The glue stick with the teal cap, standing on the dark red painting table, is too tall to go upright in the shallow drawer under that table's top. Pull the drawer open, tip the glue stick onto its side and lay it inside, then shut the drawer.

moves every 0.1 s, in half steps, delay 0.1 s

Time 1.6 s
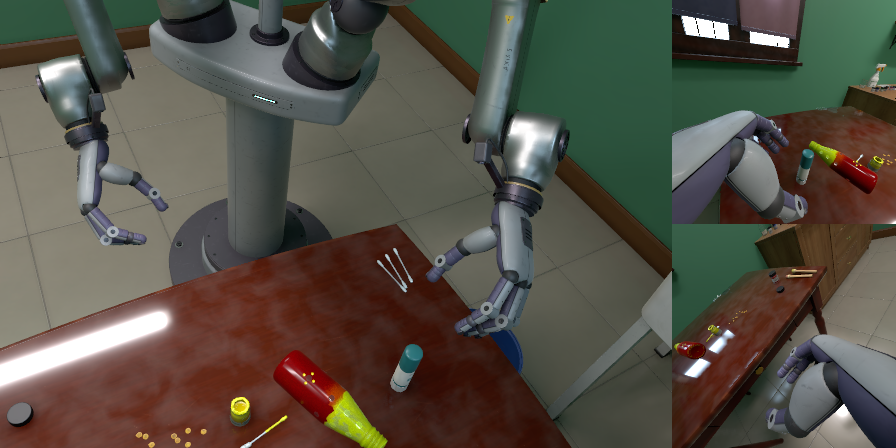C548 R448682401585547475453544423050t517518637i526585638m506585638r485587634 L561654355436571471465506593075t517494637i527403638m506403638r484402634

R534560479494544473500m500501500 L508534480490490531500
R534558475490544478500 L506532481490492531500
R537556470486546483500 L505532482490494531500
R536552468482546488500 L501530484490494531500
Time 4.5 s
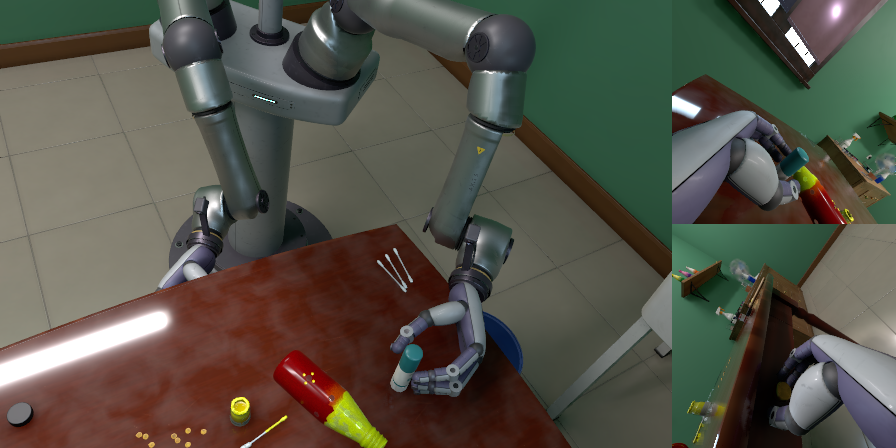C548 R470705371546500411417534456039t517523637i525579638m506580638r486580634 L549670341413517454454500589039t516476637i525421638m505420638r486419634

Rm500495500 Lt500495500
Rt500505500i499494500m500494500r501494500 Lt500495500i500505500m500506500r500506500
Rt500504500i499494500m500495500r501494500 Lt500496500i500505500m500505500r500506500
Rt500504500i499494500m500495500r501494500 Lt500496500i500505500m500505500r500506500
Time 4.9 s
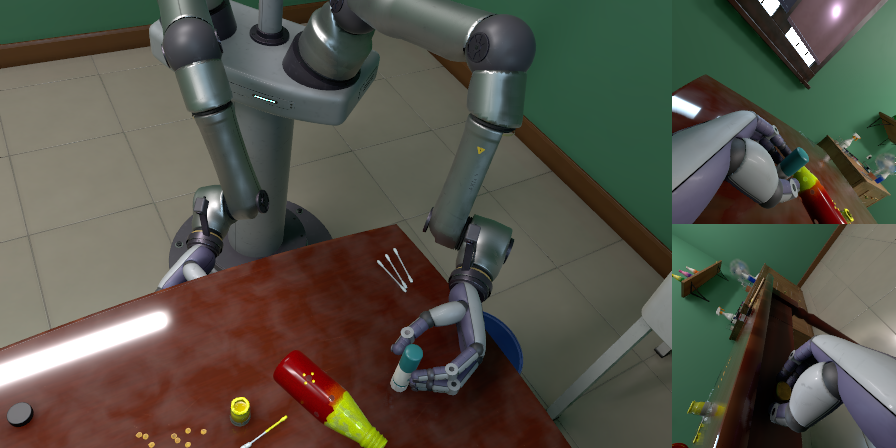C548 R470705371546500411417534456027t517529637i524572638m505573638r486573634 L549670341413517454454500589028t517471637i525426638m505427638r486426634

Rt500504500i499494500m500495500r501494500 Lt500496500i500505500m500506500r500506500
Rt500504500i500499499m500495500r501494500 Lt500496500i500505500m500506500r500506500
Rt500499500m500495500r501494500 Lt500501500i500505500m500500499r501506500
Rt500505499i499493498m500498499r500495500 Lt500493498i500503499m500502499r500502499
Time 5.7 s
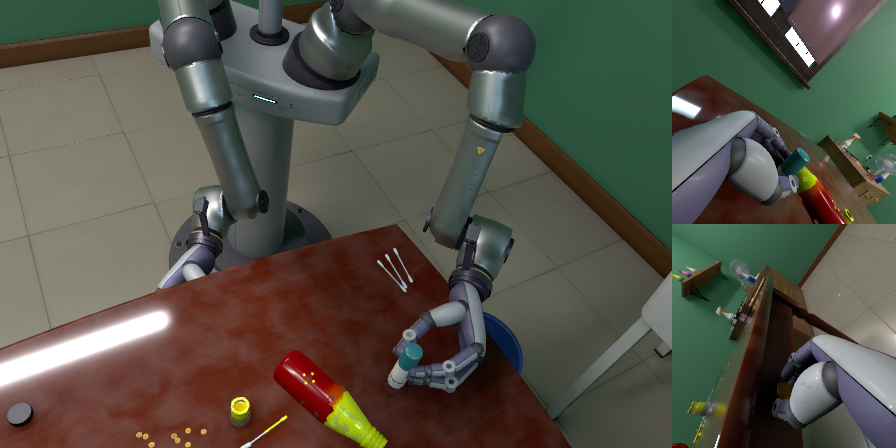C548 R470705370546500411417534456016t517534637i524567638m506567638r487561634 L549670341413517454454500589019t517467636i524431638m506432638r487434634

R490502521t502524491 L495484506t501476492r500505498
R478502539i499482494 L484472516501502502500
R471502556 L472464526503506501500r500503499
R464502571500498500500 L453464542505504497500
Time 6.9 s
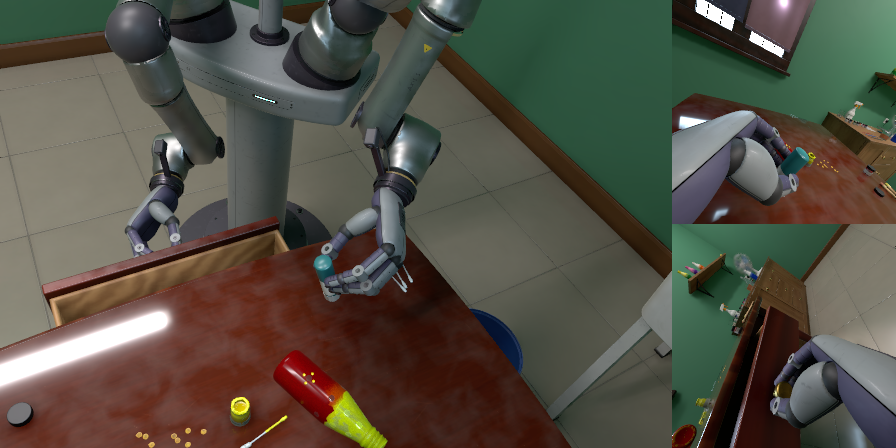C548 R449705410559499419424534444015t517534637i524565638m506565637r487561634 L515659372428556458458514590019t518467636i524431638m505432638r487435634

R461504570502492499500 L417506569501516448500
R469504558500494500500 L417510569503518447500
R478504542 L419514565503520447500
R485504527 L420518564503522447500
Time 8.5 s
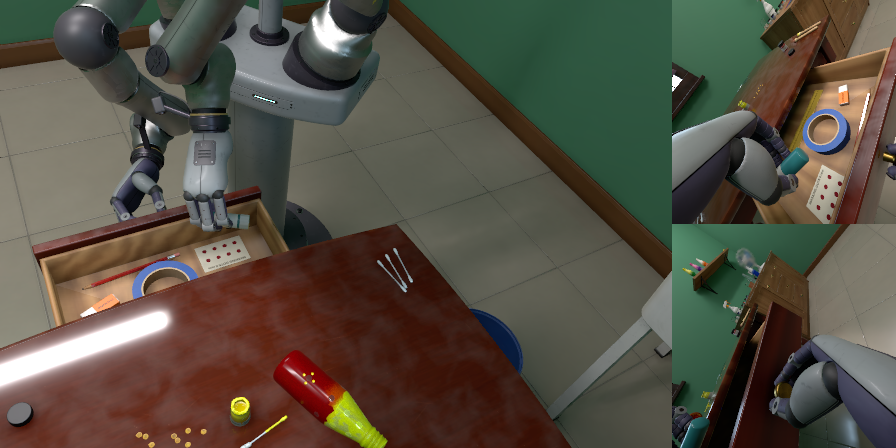C548 R442705424563499423427534440015t517534637i524565638m505565637r487561634 L472682409518598499504500600019t517467636i524431638m505432638r487435634

hold
hold
L505498497499494498500
L509498489497488499500
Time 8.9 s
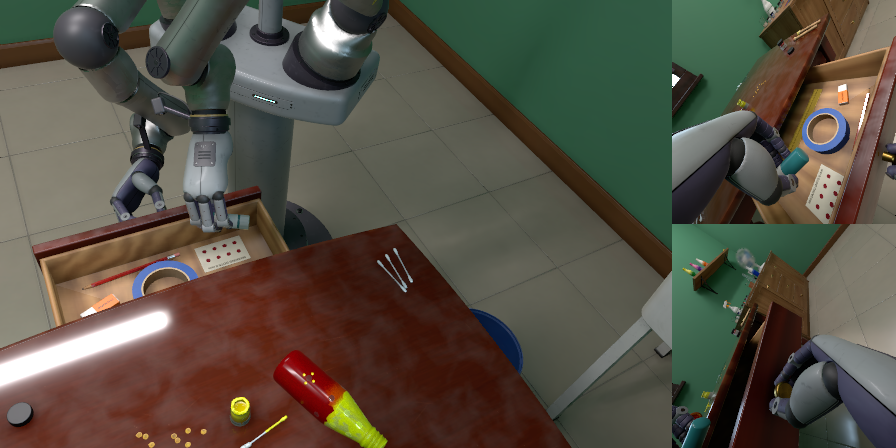C548 R442705424563499423427534440015t517534637i524565638m506565637r487561634 L472682409518598499504500600019t517467636i524431638m505432638r487435634

L510498486494480499500
L509500489494472499500
L506500491494468499500
L505502494493468497500
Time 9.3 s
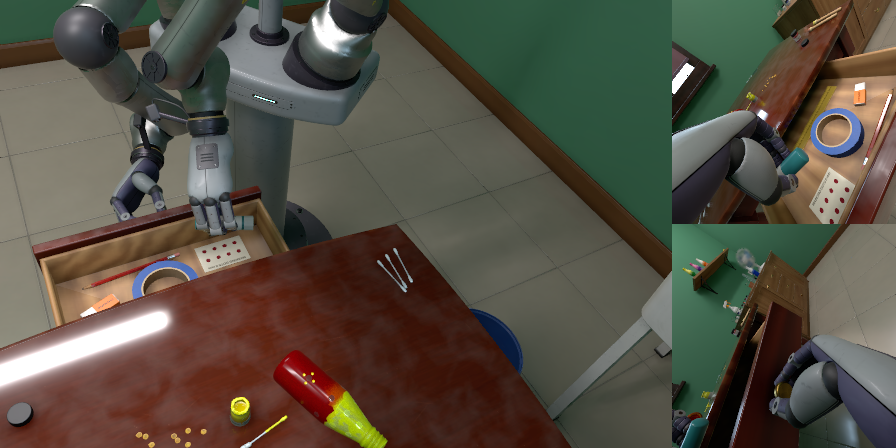C548 R442705424563499423427534440015t517534637i524565638m506565637r487561634 L474682407518598499486503599019t517467636i524431638m505432638r487435634

L504504495493468497500
L502506496492468498500
L502516496493470500500
L504532495494476499500
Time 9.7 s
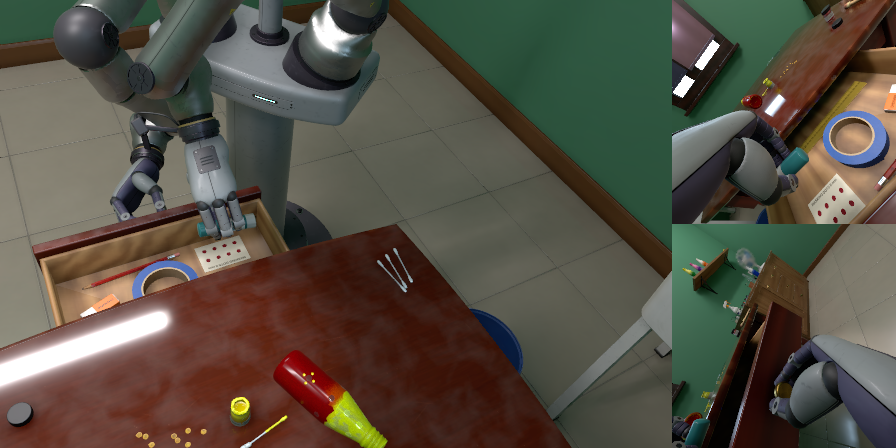C548 R442705424563499423427534440015t517534637i524565638m505565637r487561634 L475683406520598498463509593019t517467636i524431638m506432638r487435634

L504552495497484499500
L501572497
L502576499
Rt501525491i499487496m500495498 L500570500
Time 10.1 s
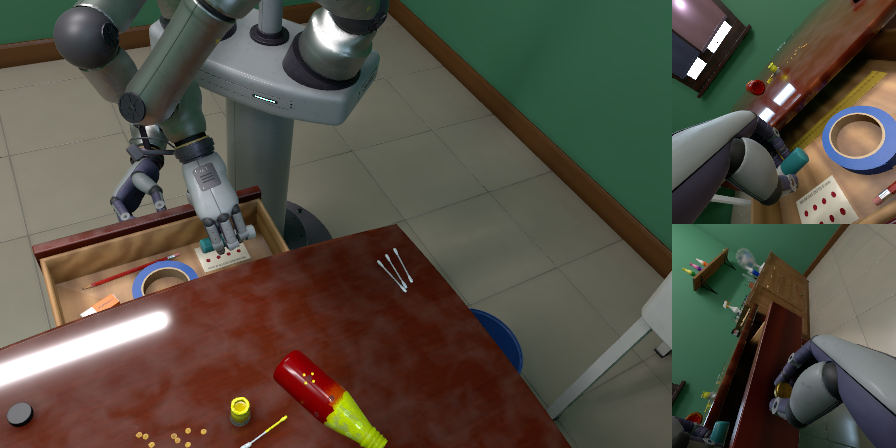C548 R442705424563499423427534440015t517534637i524565638m505565637r487561634 L476696405520598499454510588019t517467636i524431638m505432638r487435634

L500556500
L500540500
L500526500
L500514500t499476492m500509496r500504498
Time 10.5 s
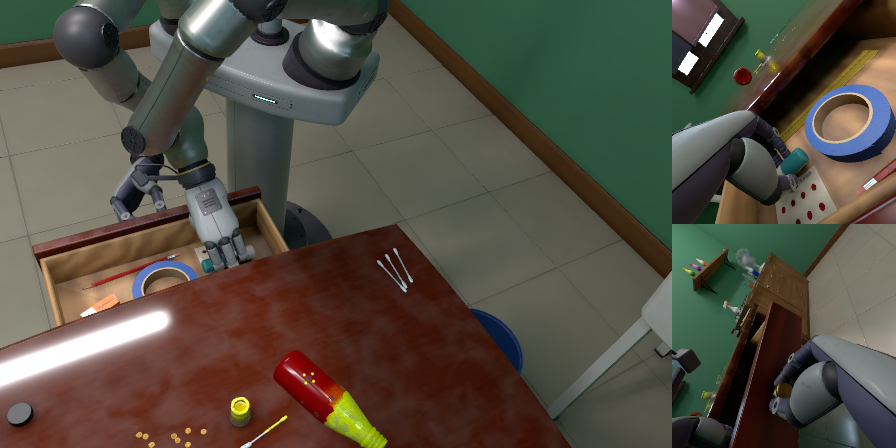C548 R442705424563499423427534440015t517534637i524565638m506565637r487561634 L476707405520598499454510588019t517467636i524431638m506432638r487435634

L500508500
hold
hold
Lt499477492i499513496r500502499
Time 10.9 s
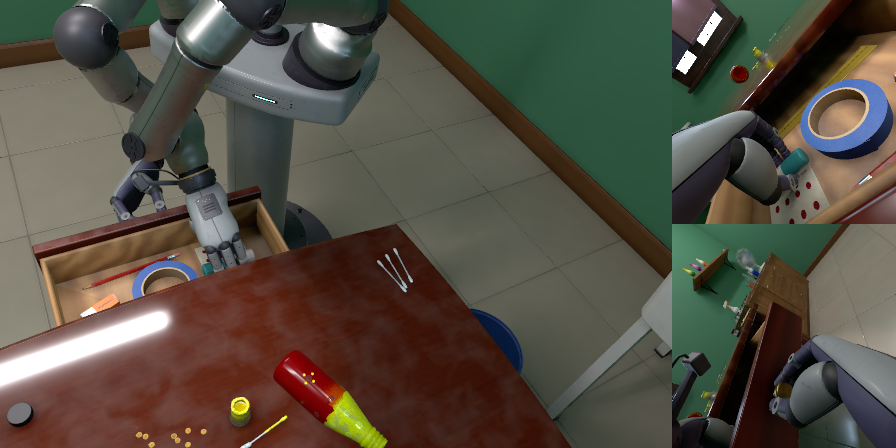C548 R442705424563499423427534440015t517534637i524565638m505565637r487561634 L476708405520598499454510588019t517467636i524431637m506432637r487435633

Lt499489497i500506498m500504498r500501500
Lt501500500i500499500m500499500r500501500
Lt500501500r500499500
Lt500501500i500498500m500498500r500498500
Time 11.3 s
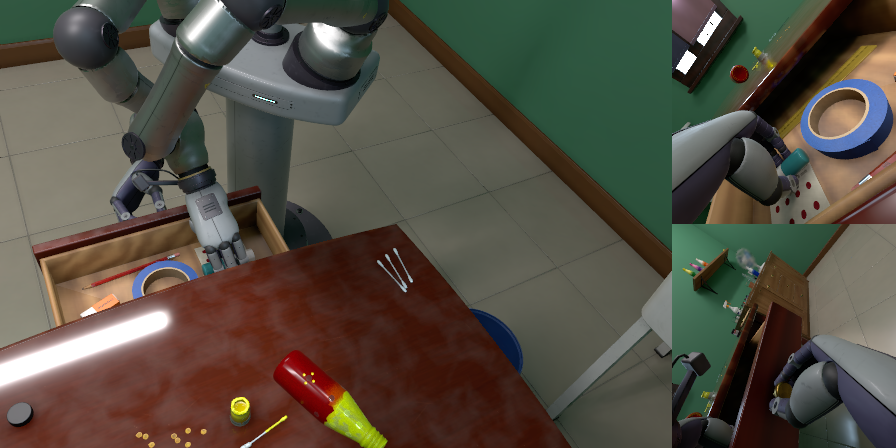C548 R442705424563499423427534440015t517534637i524565638m506565637r487561634 L476708405520598499454510588022t517469637i524430638m505431638r487434634

Lt500502500i500498500m500498500r500497500
Lt500503500i500497500m500497500r500497500
Lt499506500i500495500m500494500r499490500
Rt500526490 Lt499506500
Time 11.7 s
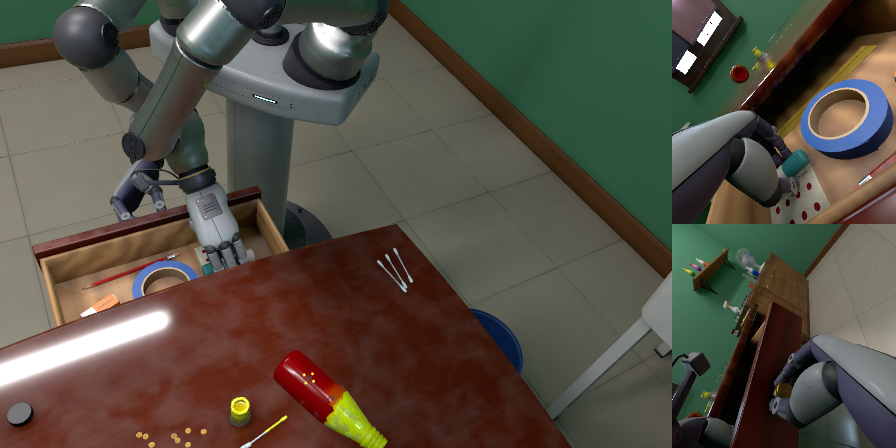C548 R442705424563499423427534440015t517534637i524565638m505565637r487561634 L476708405520598499454510588029t517472637i524426638m506427638r486429634

Lt499505500m500496500
Lt500503500i500499500
L500494500i500499500
L500482500
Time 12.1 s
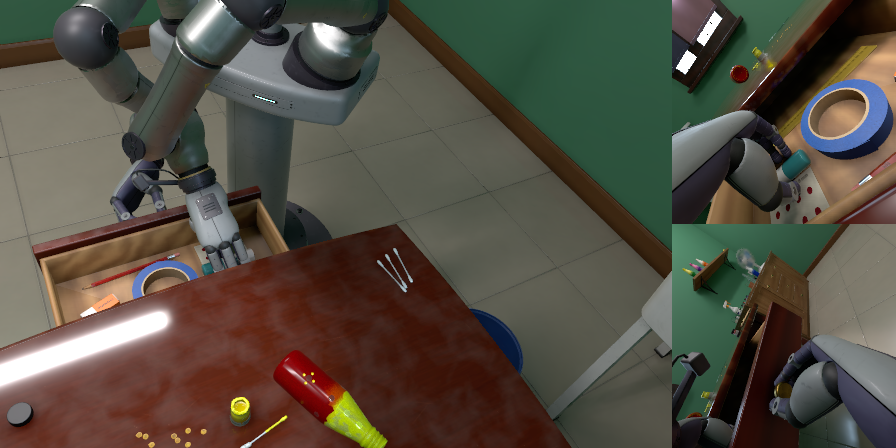C548 R442705424563499423427534440015t517534637i524565638m506565637r487561634 L476708405520598499454510588037t516477637i525423638m506423638r486423634

L498462501t500499500
L498444501t500498500
L500426500
L502414499
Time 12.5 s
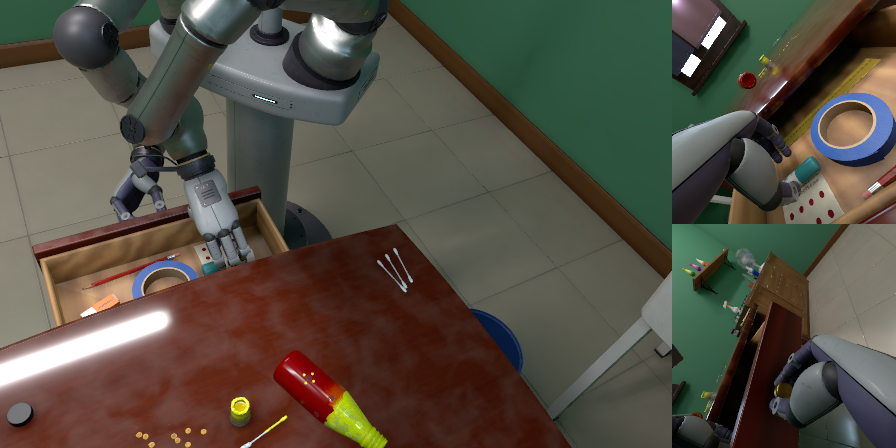C548 R442705424563499423427534440015t517534637i524565638m506565637r487561634 L475696405520598498454511588036t516475637i525423638m506423638r486422634

R499504496 L502410499t500499500
R508504483 L501410497
R521502459500502500500 L503412498
R535502435500504500500i499490496m500497498 L505412497
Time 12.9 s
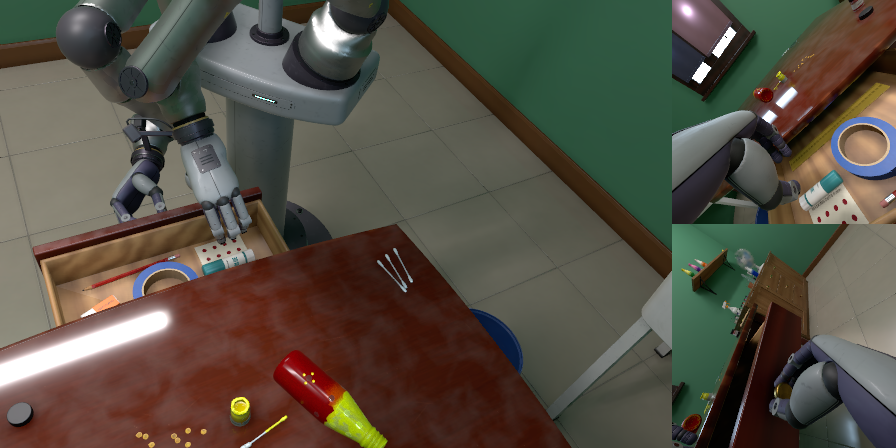C548 R443705421562499422427534441014t517533637i524563637m505564637r487561634 L476676405520598498454511588035t517474637i525423638m506423638r486422634

R546502415501508502500 L511412495
R553502403501514502500 L518414490
R555502397503516501500 L529430485
R559502394502518499500 L538452481
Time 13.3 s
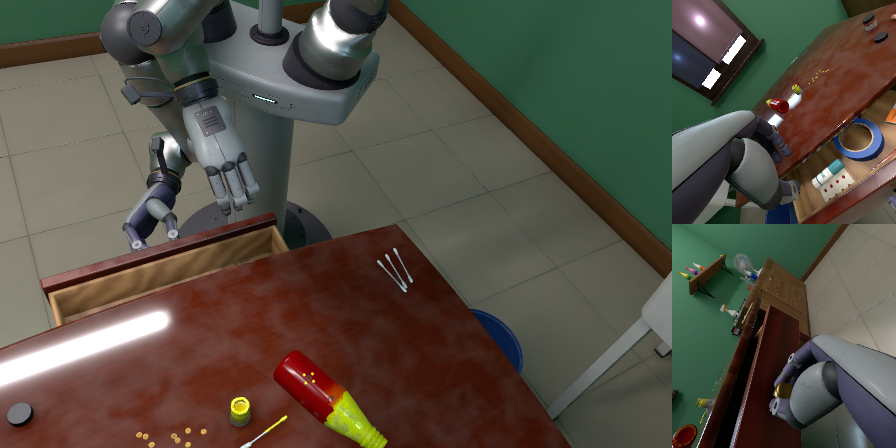C548 R453705402555500417422534448013t517533636i523562636m506563636r487561634 L480658403519598498454510588035t517474637i525423638m505423638r486422634

R560502393500516500500 L540472480
R559502394501512502500 L531488486
R551502404503508501500 L520498491
R546502415
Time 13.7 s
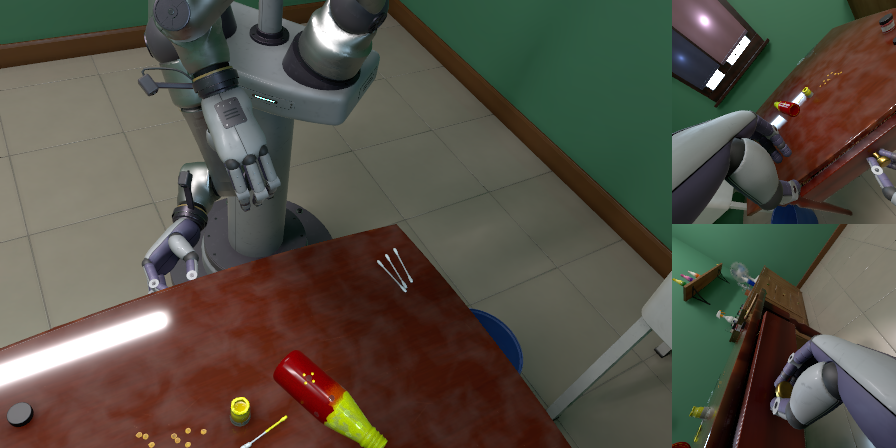C548 R464705381547499412417534456012t516535636i524564637m506564636r487561634 L487655400520598499454510588035t517474637i525423638m505423638r486422634

R537502434
R527502450501500502500
R520502465
R515502473
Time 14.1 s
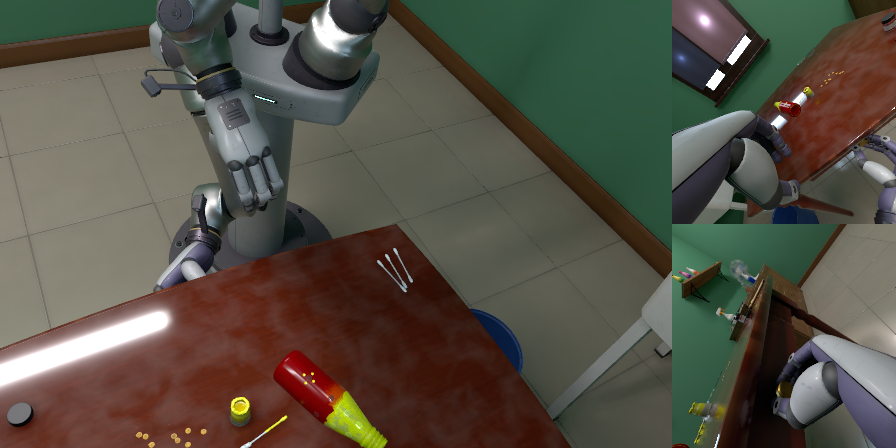C548 R470705370546499411417534456012t516536636i524564637m505564636r487561634 L487655400520598498454511588035t517474637i525423638m505423638r486422634

R510502483
R508502490
Rt503523492i499486495m500496498
hold
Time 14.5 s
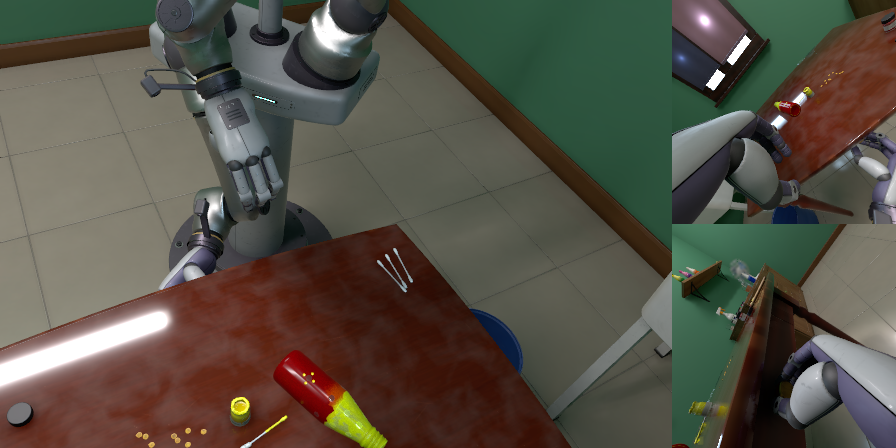C548 R470705369546499411417534456012t516535636i524564637m506564636r487561634 L487655400520598498454511588035t517474637i525423638m505423638r486422634

Rt503522493i499487496
R506502491t501511497i499494498m500498499
R505502494t500500499i500501500m500501500
R504502495t500499500r500501500
R503502498t500498500i500502500m500502500r500502500
R503502501t500498500i500503500m500503500r500503500
R501502502t500497500i500504500m500504500r500504500
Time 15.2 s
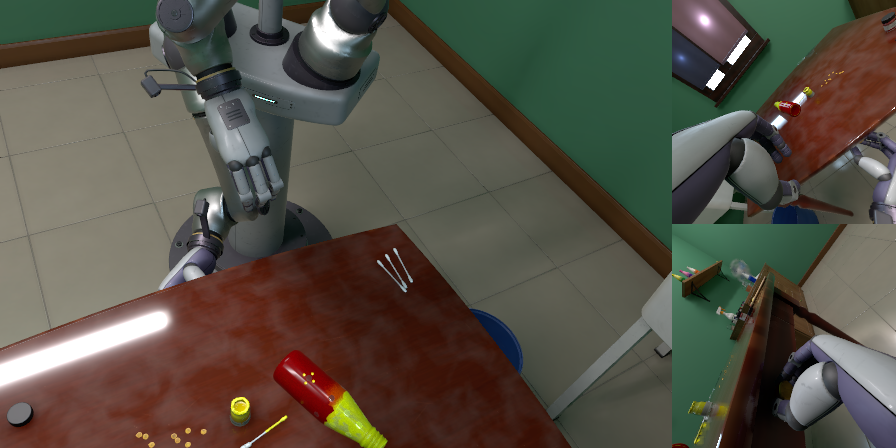C548 R470705369546500411417534456016t517533636i524566637m506566636r487563634 L487655400520598499454511588035t517474637i525423638m506423638r486422634

R498502504t500490501i501512501m500511501r499509499
R497500507t500488501i502517501m500514501r499514500
R495500511t500491501i501512501r499511500
R491500518i500504500r499510500
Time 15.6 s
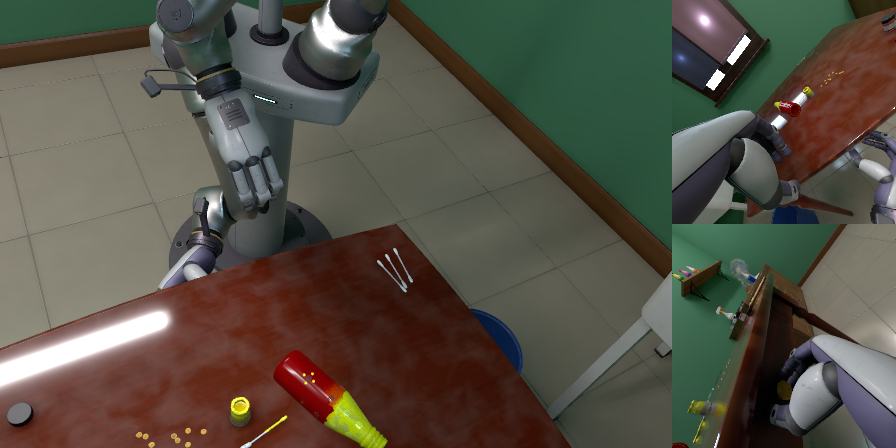C548 R470705371547500412417534456042t517522637i525582638m505580637r486577634 L487655400520598499454511588035t517474637i525423638m506423638r486422634

R482500534t500499500
R473500552
R464500568
R460500576
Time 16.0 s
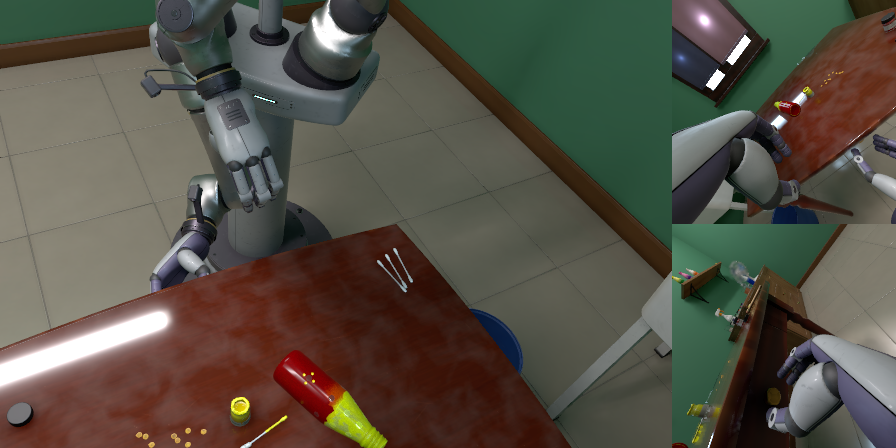C548 R464705382546500411417534456044t516521637i525582638m506581637r485582634 L487655400520598499454510588035t517474637i525423638m506423638r486422634

R464500568
R473500552
R484500533
R493500515
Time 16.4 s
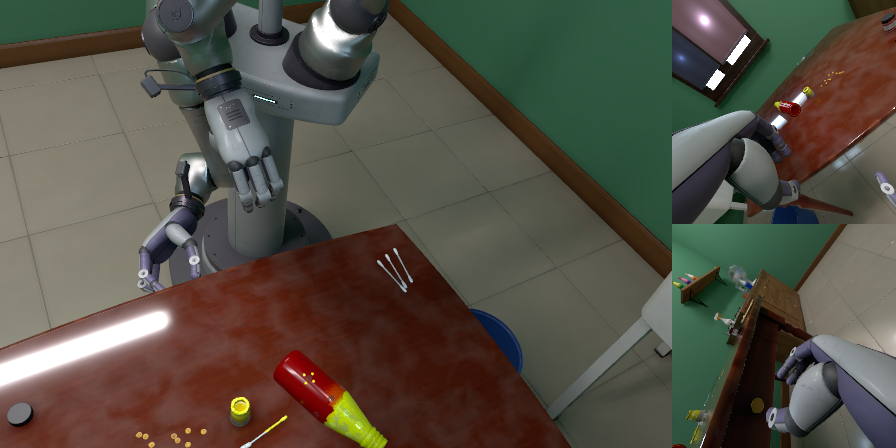C548 R458705393547500412417534456044t516521637i525582638m505581637r485582634 L487655400520598499454510588035t517474637i525423638m505423638r486422634

hold
hold
hold
hold
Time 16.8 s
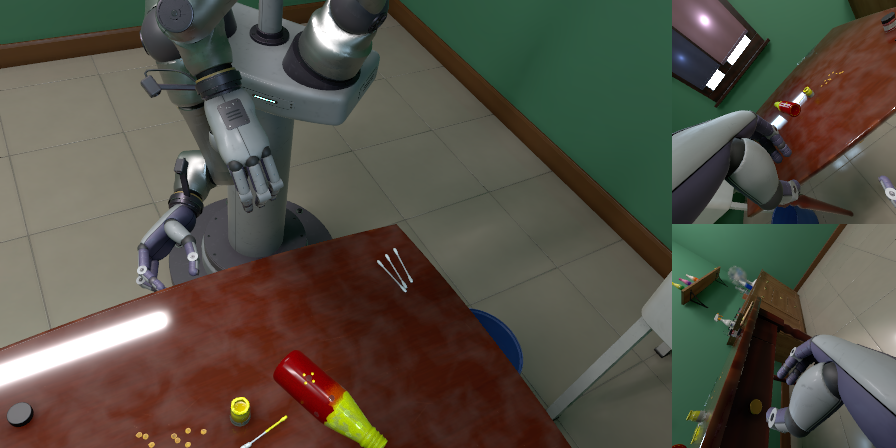C548 R458705394547500411417534456044t516521637i525582638m506581637r485582634 L487655400520598499454511588035t517474637i525423638m505423638r486422634

hold
hold
hold
hold
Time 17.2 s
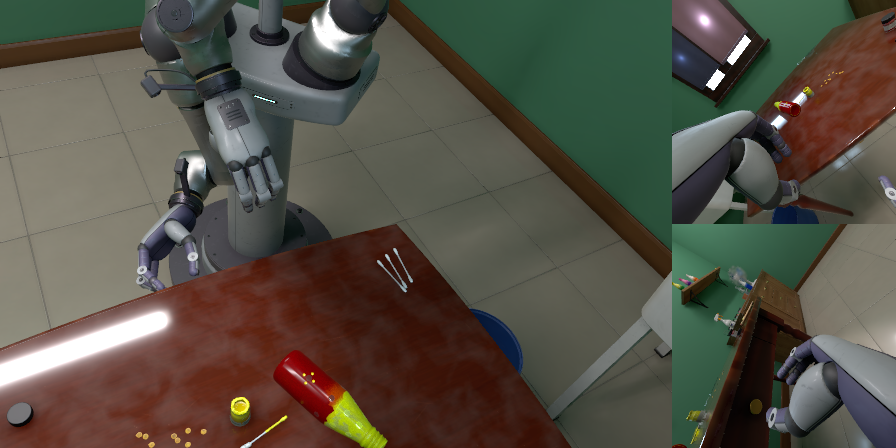C548 R458705394547500411417534456044t516521637i525582638m505581637r485582634 L487655400520598499454511588035t517474637i525423638m506423638r486422634

done
